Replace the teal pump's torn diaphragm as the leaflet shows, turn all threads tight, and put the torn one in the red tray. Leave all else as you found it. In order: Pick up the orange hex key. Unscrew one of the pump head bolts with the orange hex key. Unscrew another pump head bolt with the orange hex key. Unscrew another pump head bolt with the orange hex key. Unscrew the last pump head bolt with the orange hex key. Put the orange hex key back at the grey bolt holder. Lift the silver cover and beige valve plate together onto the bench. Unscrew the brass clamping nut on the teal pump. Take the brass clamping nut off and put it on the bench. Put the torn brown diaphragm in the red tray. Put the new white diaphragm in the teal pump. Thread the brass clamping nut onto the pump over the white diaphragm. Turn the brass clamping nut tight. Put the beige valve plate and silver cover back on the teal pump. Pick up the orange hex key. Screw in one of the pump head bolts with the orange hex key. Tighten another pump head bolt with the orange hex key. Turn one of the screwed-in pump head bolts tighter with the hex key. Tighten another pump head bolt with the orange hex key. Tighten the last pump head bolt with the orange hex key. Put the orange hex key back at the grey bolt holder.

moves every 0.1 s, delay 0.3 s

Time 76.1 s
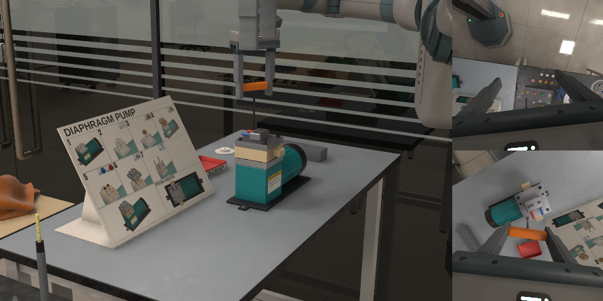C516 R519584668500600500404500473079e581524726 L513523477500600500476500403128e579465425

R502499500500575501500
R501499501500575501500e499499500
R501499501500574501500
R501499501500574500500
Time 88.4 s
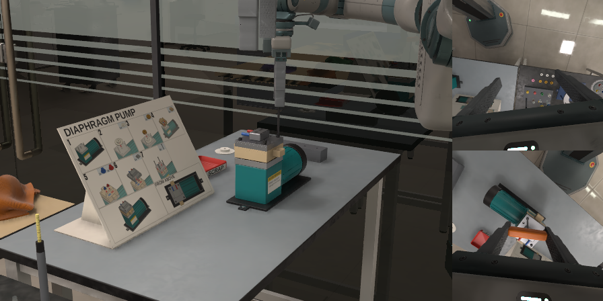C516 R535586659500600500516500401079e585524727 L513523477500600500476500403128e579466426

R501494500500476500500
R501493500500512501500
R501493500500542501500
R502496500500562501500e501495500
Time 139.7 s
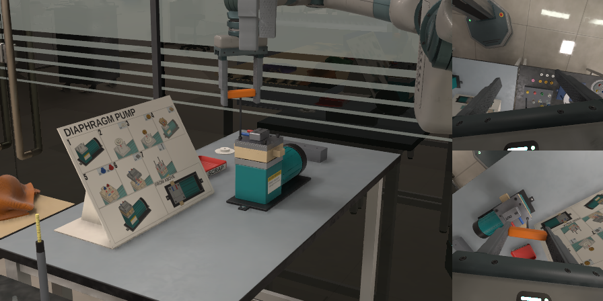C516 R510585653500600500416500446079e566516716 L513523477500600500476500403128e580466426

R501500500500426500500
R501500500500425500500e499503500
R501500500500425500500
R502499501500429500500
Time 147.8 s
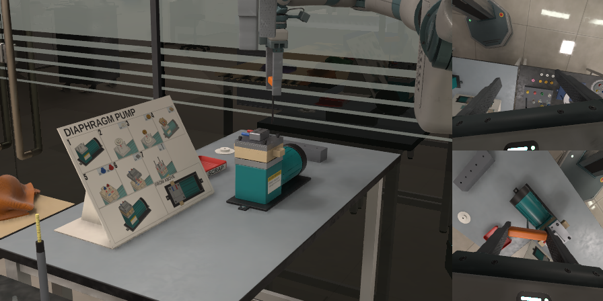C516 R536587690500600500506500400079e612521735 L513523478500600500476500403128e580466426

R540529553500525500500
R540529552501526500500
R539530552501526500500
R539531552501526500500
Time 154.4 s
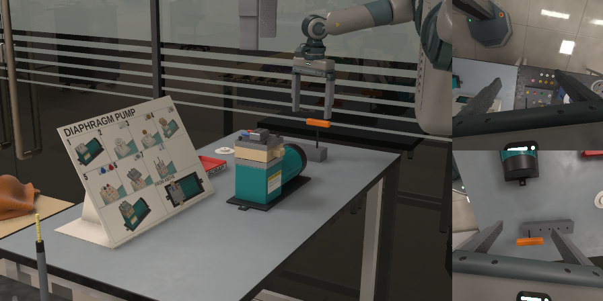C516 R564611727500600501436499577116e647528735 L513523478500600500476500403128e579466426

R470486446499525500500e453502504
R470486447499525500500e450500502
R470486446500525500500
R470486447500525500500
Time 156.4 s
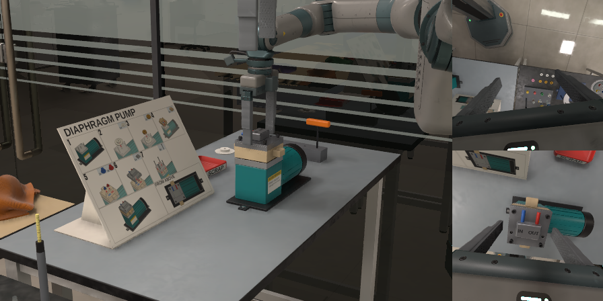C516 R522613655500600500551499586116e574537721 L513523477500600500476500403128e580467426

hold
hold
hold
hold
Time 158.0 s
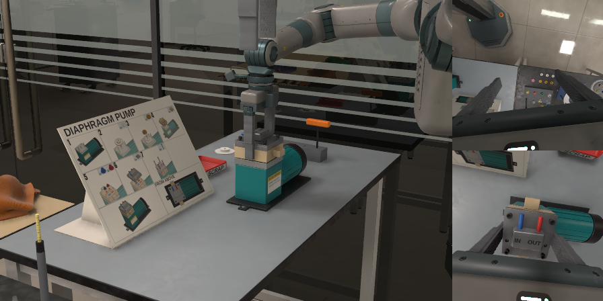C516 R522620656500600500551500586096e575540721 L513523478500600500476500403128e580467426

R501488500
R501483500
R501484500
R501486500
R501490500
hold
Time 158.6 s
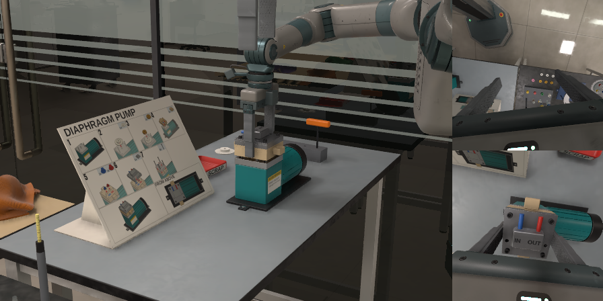C516 R522618656500600500551500586096e575539722 L512523478500600500476500403128e580467426

hold
hold
R501488500
R501480500
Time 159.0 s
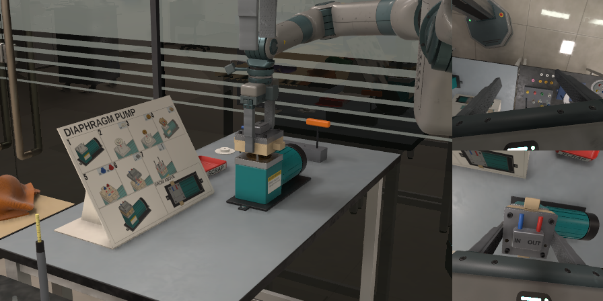C516 R522615656500600500551500586096e575538722 L513523478500600500476500403128e580467426

R501473500
R500471497
R492469484
R482470469e467486481
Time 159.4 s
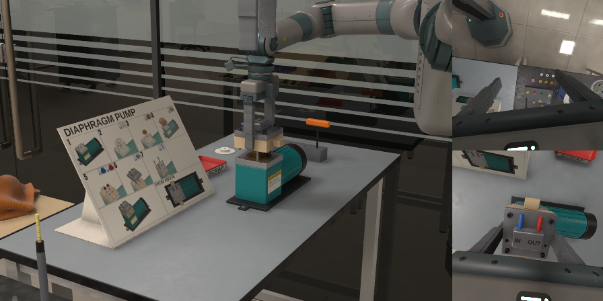C516 R522611656500600500551500586096e575536722 L513523478500600500476500403128e580467426

R472476453e451489468
R467486444e445495460
R466503441e446505456
R468518444e450514453
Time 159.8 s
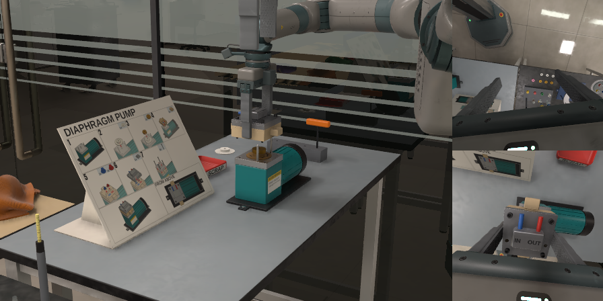C516 R518603649500600500551500586096e567532717 L513523478500600500476500403128e580467426

R473535451e460523458
R476546458e467529460
R480555464e475536464
R483560469e481537468
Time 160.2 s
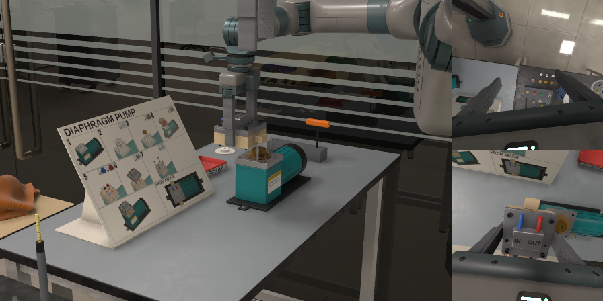C516 R507607630501600501551499586096e551535703 L512523477500600500476500403128e580467426

R485563472e485538469
R486564475e488539469
R488563479e491539470
R491560484e495537474
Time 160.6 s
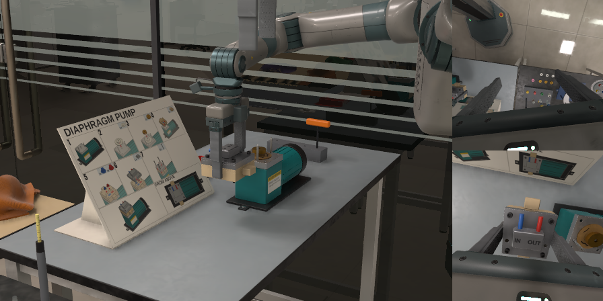C516 R501626619501600501551499586096e543547691 L513523477500600500476500403128e580467426

R495547491e499530482
R499532496e500519489
R501518500e501511495
R501511501e501506497
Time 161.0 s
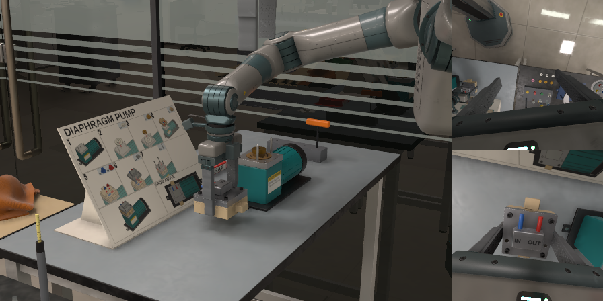C516 R497646613501600501551499586096e541559682 L512523477500600500476500403128e580467426

R501505501e501505498
Re500502498
hold
hold
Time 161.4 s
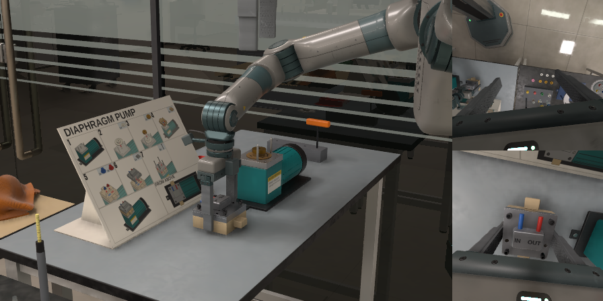C516 R497652613500600500551500586096e542562681 L513523477500600500476500403128e580466426

R502501501500500500520
hold
hold
hold
R501497501
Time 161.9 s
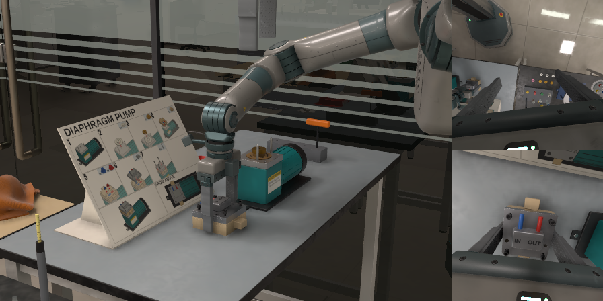C516 R497652613500600500551500586116e542562681 L513523477500600500476500403128e580466426

R501486501
R501473501
R501462501
R502457502500499500500
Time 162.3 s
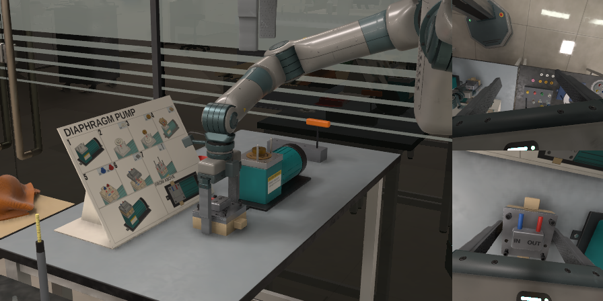C516 R497652613500600500551500586116e542562681 L513523477500600500476500403128e580466426

R505450507500493500500e498469513
R509446513500486500500e502464520
R515445524500480500500
R521449533500478500500
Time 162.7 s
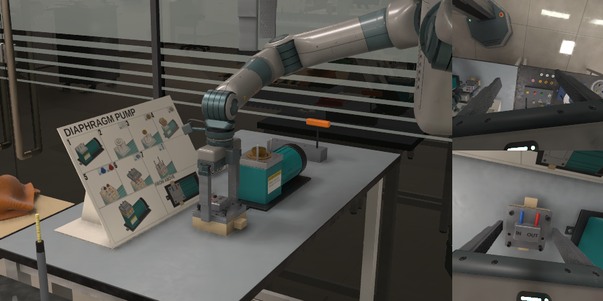C516 R497641613500600500551500586116e541555684 L513523477500600500476500403128e580466426

R526453540500477499500
R528456544500476499500
R530460547500476499500
R531465549500476499500
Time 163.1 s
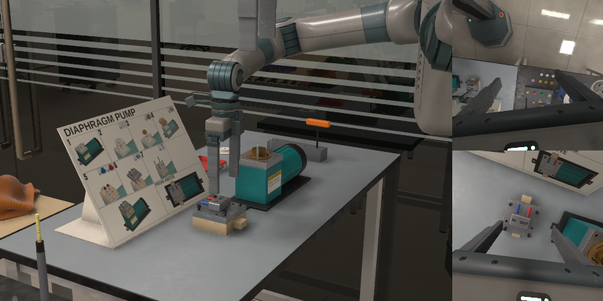C516 R501624620499600500532500595116e545543695 L513523477500600500476500403128e580466426

R532471552500477499500
R534477554500477499500
R535483555500477500500e551483540
R534489554500475500500e553488537
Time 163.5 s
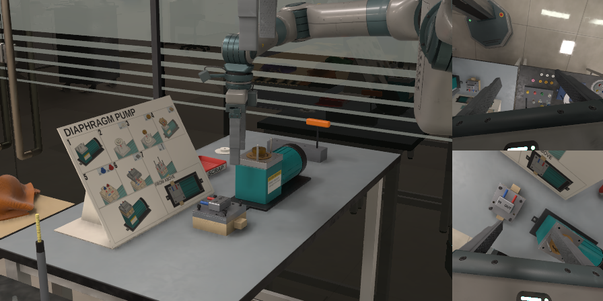C516 R510612635499600500506500600116e557535709 L513523477500600500476500403128e580467426

R525493540500465500500e539492525
R515497523501453499500e520495513
R506499508501443499500e505496503
R501500502501438499500e499498500
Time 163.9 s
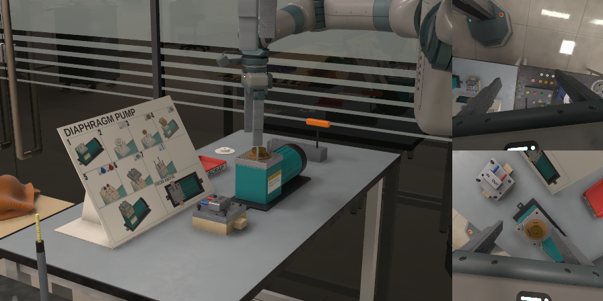C516 R520606652499600500479500598116e573531721 L513523477500600500476500403128e580466426

R500498500500437500500
R501500500500440500500
R502499500500456500500
R502499500500475500500
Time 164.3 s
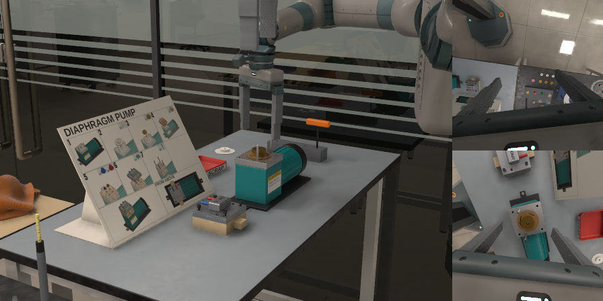C516 R522606656500600500427500568116e575530722 L512523477500600500476500403128e580466426

R501499500500490500500
hold
hold
hold
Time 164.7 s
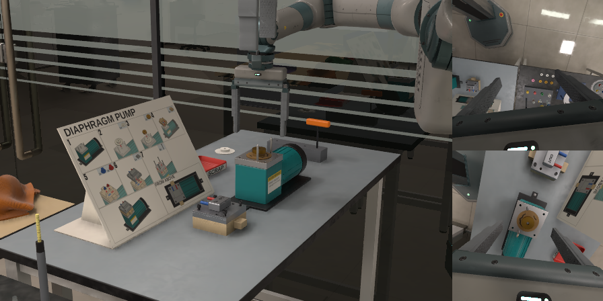C516 R522606656500600500404500528116e575530722 L513523478500600500476500403128e580466426

R502499500500500500460
R502499500500500500460
R501499500500500500460
R501499501500500500461
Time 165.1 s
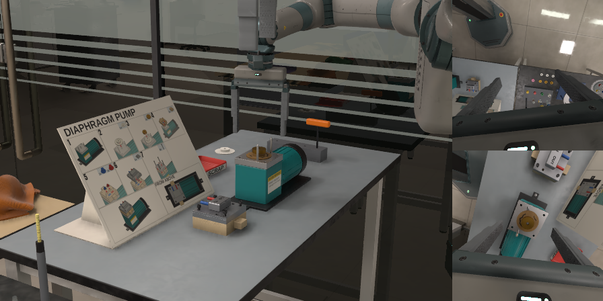C516 R522606656500600500404500527114e575530722 L513523477500600500476500403128e580466426

hold
hold
R501506500
R500518500e498507499
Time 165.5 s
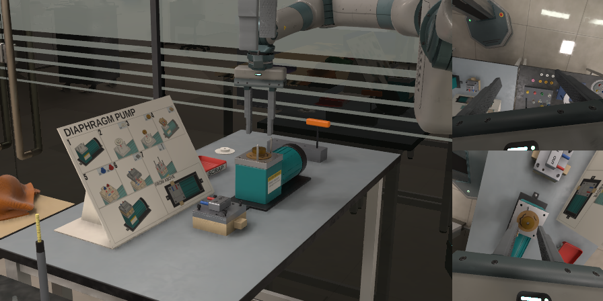C516 R522606656500600500404500527044e575530722 L513523477500600500476500403128e580466426

R500529500e497511498
R500536501
R501531501
R502520501
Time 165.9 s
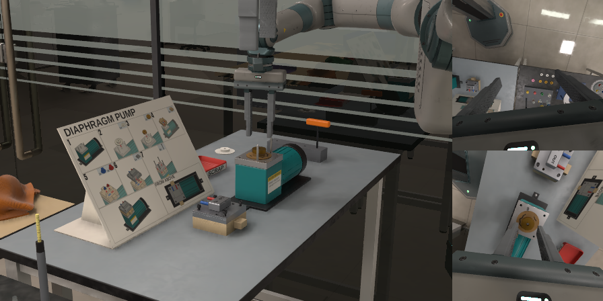C516 R522610656500600500404500527044e574532722 L513523477500600500476500403128e580467426

hold
R501502500
hold
hold
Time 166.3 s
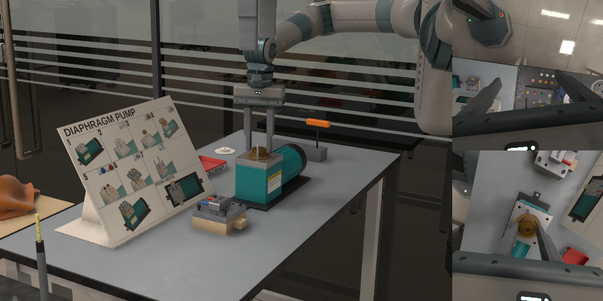C516 R522619656500600500404500527044e574535721 L513523478500600500476500403128e580466426

R501499501500500501460
R501499501500500500460
R501499501500500500460
R501499501500500500490
R501499501500497500490
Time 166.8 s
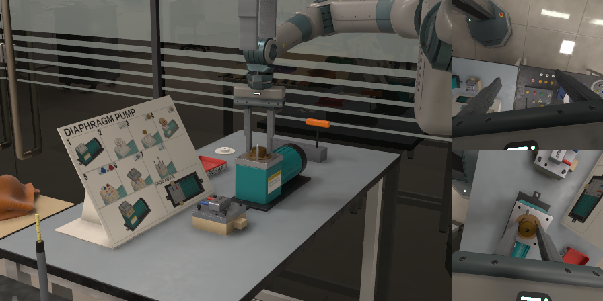C516 R522619656500600500404500527036e574536721 L513523477500600500476500403128e580467426

R501499501500480500490
R501499501500460500500
R500499501500443500500
R500499501500435500500e497493499
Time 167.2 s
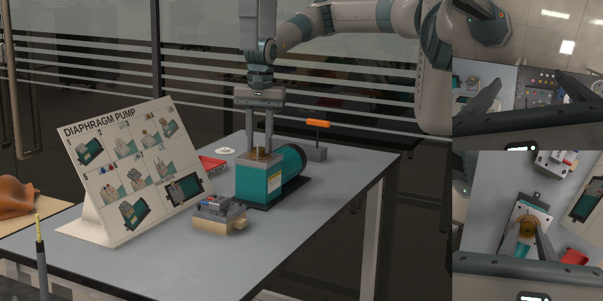C516 R522619656500600500403500523036e574536721 L513523477500600500476500403128e580466426

R500499501500433500500
R500499501500432500500
R500499501500433500500
R500499501500432500500e497492499
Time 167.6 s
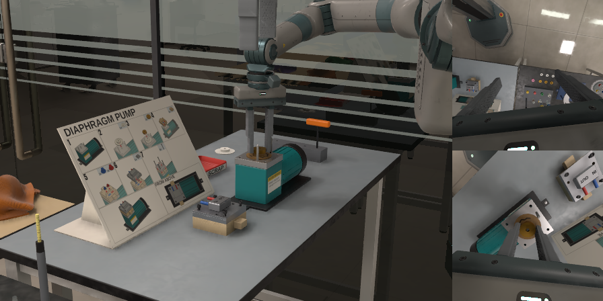C516 R522619656500600500409500459036e574534721 L513523477500600500476500403128e580466426

R500499501500432501500
R500499501500432501500
R500499501500433501500
R500499501500433501500
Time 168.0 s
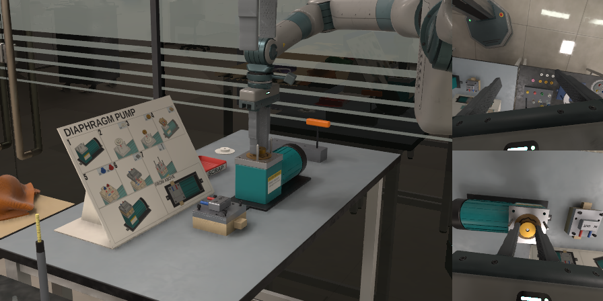C516 R522619656500600500460500408036e573532721 L513523477500600500476500403128e580466426

R500499500500432500500e497493499
R500499500500435500500
R500499500500453500500
R500499500500473500500
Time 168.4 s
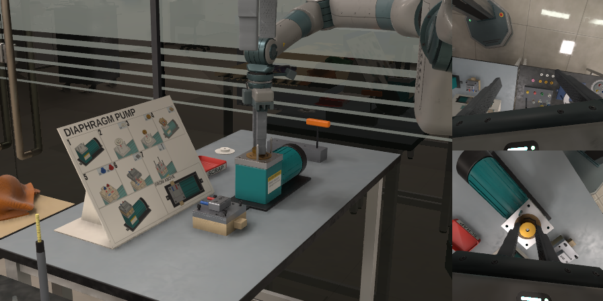C516 R522619656500600500532500405036e573531721 L513523477500600500476500403128e580467426

hold
hold
hold
hold
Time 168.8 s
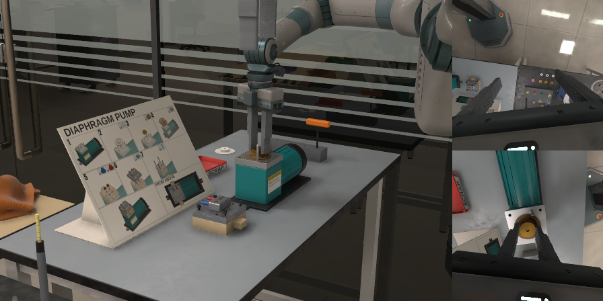C516 R522619656500600500567500426036e572529721 L513523477500600500476500403128e580467426

R500499500500500500510
R500499500500500500508
hold
hold
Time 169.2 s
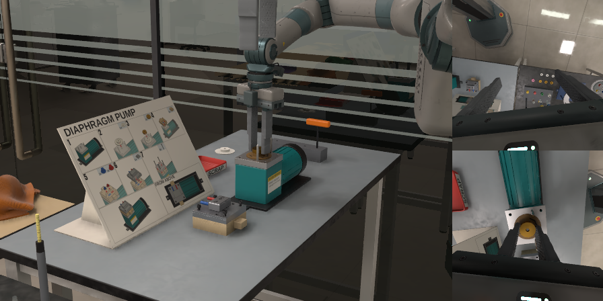C516 R522619656500600500568500427046e572529721 L513523477500600500476500403128e580467426

R502499500500512501500
R502499500500534501500
R501500501500555500500e500503500
R501500501499568500500
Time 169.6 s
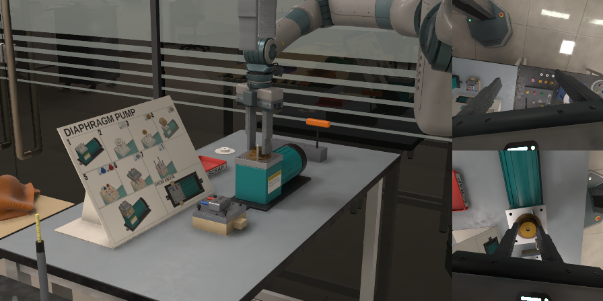C516 R522619656500600500567500425044e572529721 L513523477500600500476500403128e580467426

R501500501499573500500
R502499500500574500500
R502499500500575500500e501507500
R501499500500575500500
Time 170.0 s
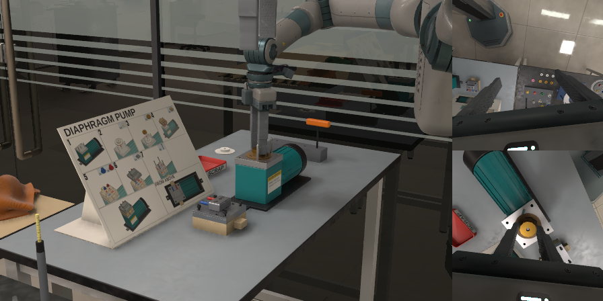C516 R522619656500600500508500400044e573531721 L513523477500600500476500403128e580467426

R501500500500575500500
R501500500500575500500e500505500
R501499501500574500500
R501499500500574501500
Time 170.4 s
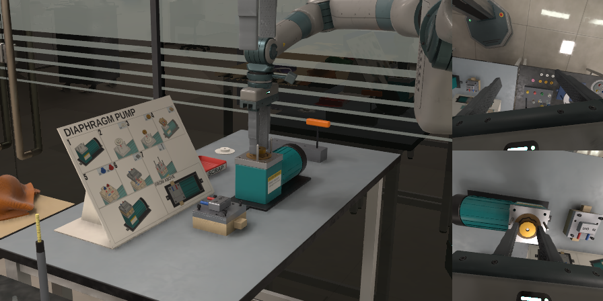C516 R522619656500600500432500427044e573533721 L513523477500600500476500403128e580466426

R501499500500574501500
R501500500500575501500e501507500
R501500501499575500500
R501499501499575500500
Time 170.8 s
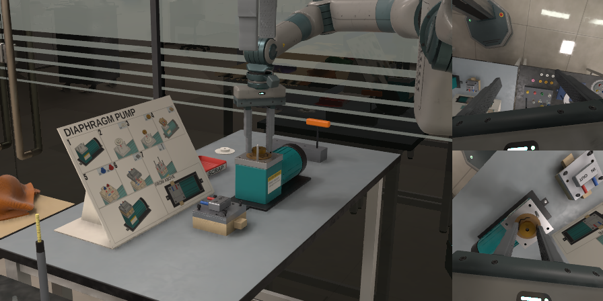C516 R522619656500600501400500499044e574535721 L513523477500600500476500403128e580467426

R501499500499575500500
R501499500500575500500e500507499
R501499500500575500500
R501499500500575500500
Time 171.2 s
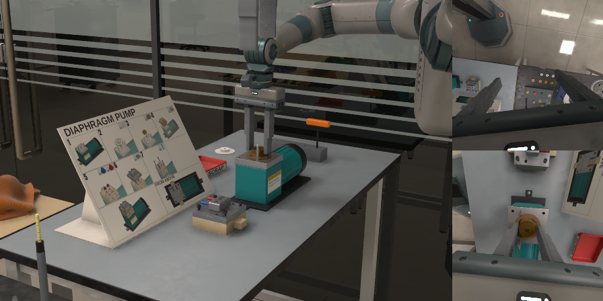C516 R522619656500600500432500573044e575538722 L513523477500600500476500403128e580467426

R501500500500574500500e500506499
R501499500500574500500
R501499500500574500500
R501499500500575500500
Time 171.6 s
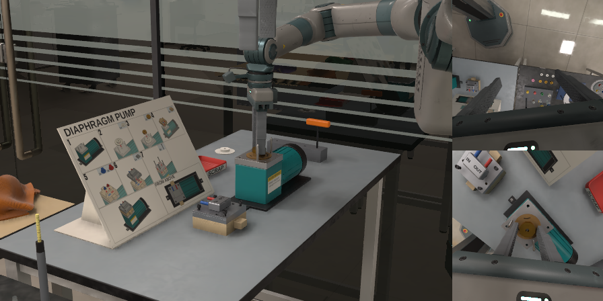C516 R522619656500600500507500600044e575540721 L513523477500600500476500403128e580467426

R501500501500575500500e500506499
R501500501500575500500
R501500500500575500500
R502499500500575500500
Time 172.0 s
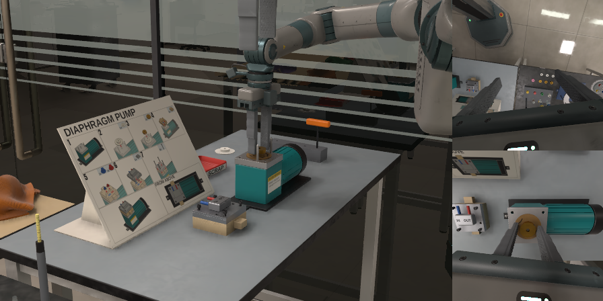C516 R522618656500600500578500563044e576542721 L513523477500600500476500403128e580467426

R501499500500562500500
R501499500500540500500
hold
R501499500500507500500
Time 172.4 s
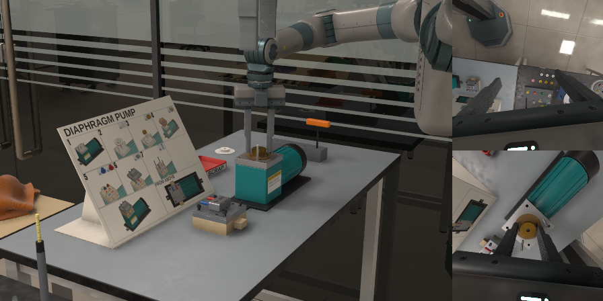C516 R522619656500600500599500487044e576545721 L513523477500600500476500403128e580467426

hold
hold
hold
R501500500500500500460
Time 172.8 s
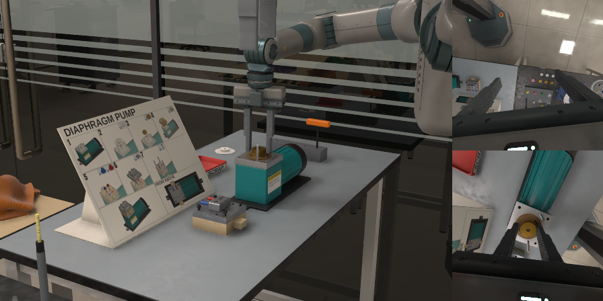C516 R522619656500600500596500471044e576546721 L513523477500600500476500403128e580467426

R501500500500500500460
R500499501500500500490
R500499501500500500490
R500499501500496500490
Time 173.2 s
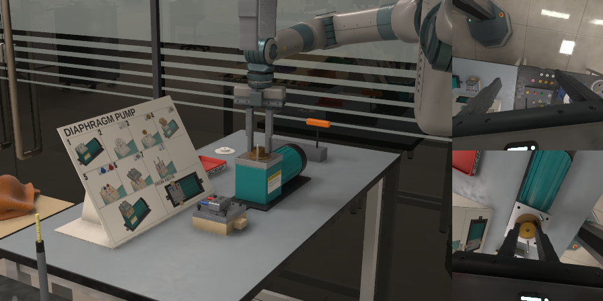C516 R522619656500600500596500470036e576546721 L513523477500600500476500403128e580467426

R500499501500477500500e498494500
R500499501500455500500
R500499501500437500500
R500499501500429501500
R500499501500426501500e498492500
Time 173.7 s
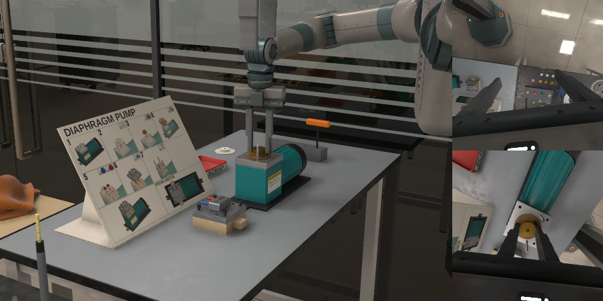C516 R522619656500600500599500489036e576544721 L513523477500600500476500403128e580466426

R500499501500425501500
R500499501500425501500
R500499501500425501500e498492500
R500499501500425501500
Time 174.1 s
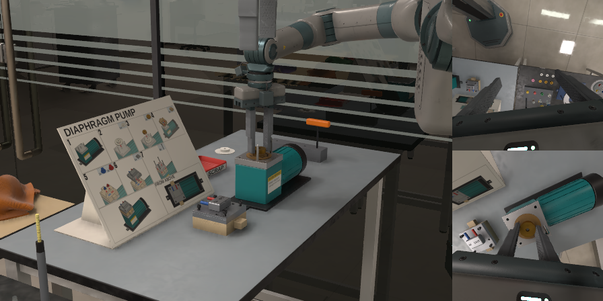C516 R522618656500600500578500562036e576542721 L513523477500600500476500403128e580466426

R500499501500424501500
R500499501500424501500e498491500
R500499501500424501500
R500499501500425500500
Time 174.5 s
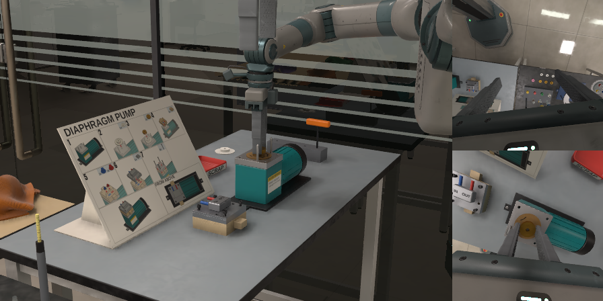C516 R522618656500600500508500600036e575540721 L513523477500600500476500403128e580466426

R500499500500425500500e497491500
R500499500500425500500
R500499500500425500500
R500499500500425500500
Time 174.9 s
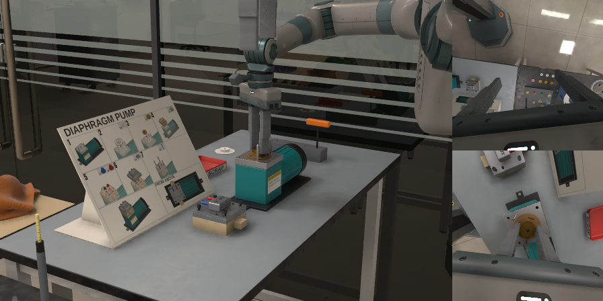C516 R522618656500600500433500574036e574537721 L513523477500600500476500403128e580466426

R501499500500425500500e498491500
R501499500500424500500
R501499500500424500500
R501499500500425500500
